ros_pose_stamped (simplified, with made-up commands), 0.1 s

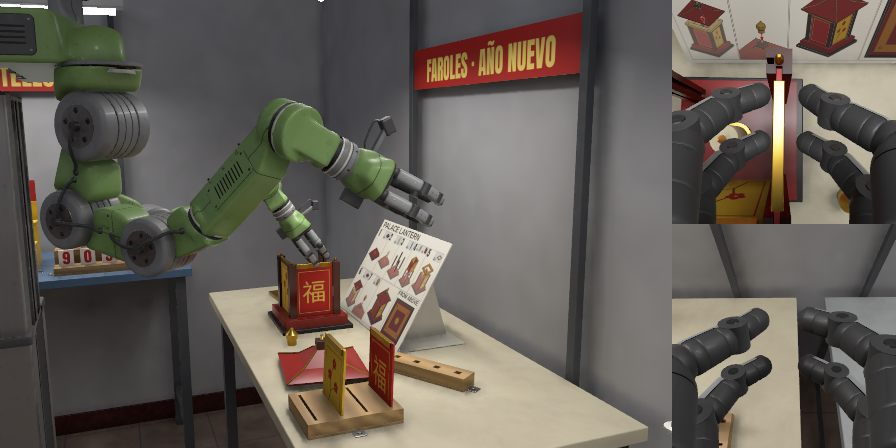R 547 -448 435, 87 0 -50, 0 -100 0, 18, tips 18 -17 147, 18 17 146, -18 17 146, -18 -17 147. L 612 282 200, 57 -3 -82, -5 -100 0, 17, tips 18 17 147, 18 -17 147, -18 -17 147, -18 17 147. Base. Camera 76 -1325 576, 34 93 -17, 94 -35 -2
right_pose: {position: {x: 0.5472, y: -0.4477, z: 0.4348}, orientation: {x: -0.866, y: -0.001, z: -0.500, w: 0.000}}
right_gripper: {position: 0.0175}
right_thumb: {thumb_x: 0.0184, thumb_y: -0.0167, thumb_z: 0.1466}
right_index: {index_x: 0.0184, index_y: 0.0168, index_z: 0.1463}
right_middle: {middle_x: -0.0184, middle_y: 0.0174, middle_z: 0.1464}
right_ring: {ring_x: -0.0184, ring_y: -0.0170, ring_z: 0.1466}
left_pose: {position: {x: 0.6123, y: 0.2823, z: 0.2002}, orientation: {x: 0.954, y: -0.022, z: 0.299, w: 0.008}}
left_gripper: {position: 0.0174}
left_thumb: {thumb_x: 0.0184, thumb_y: 0.0166, thumb_z: 0.1466}
left_index: {index_x: 0.0184, index_y: -0.0168, index_z: 0.1467}
left_middle: {middle_x: -0.0184, middle_y: -0.0172, middle_z: 0.1467}
left_ring: {ring_x: -0.0184, ring_y: 0.0174, ring_z: 0.1468}
base: {forward: 0.0000, left: 0.0000, turn_left: 0.000}

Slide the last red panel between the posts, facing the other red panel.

right_pose: {position: {x: 0.5471, y: -0.4477, z: 0.4349}, orientation: {x: -0.866, y: 0.000, z: -0.500, w: 0.001}}
right_gripper: {position: 0.0176}
right_thumb: {thumb_x: 0.0184, thumb_y: -0.0168, thumb_z: 0.1466}
right_index: {index_x: 0.0184, index_y: 0.0169, index_z: 0.1463}
right_middle: {middle_x: -0.0184, middle_y: 0.0169, middle_z: 0.1463}
right_ring: {ring_x: -0.0184, ring_y: -0.0167, ring_z: 0.1465}
left_pose: {position: {x: 0.6064, y: 0.2607, z: 0.2276}, orientation: {x: 0.953, y: -0.033, z: 0.301, w: 0.014}}
left_gripper: {position: 0.0176}
left_thumb: {thumb_x: 0.0184, thumb_y: 0.0167, thumb_z: 0.1466}
left_index: {index_x: 0.0184, index_y: -0.0171, index_z: 0.1469}
left_middle: {middle_x: -0.0184, middle_y: -0.0169, middle_z: 0.1470}
left_ring: {ring_x: -0.0184, ring_y: 0.0180, ring_z: 0.1469}
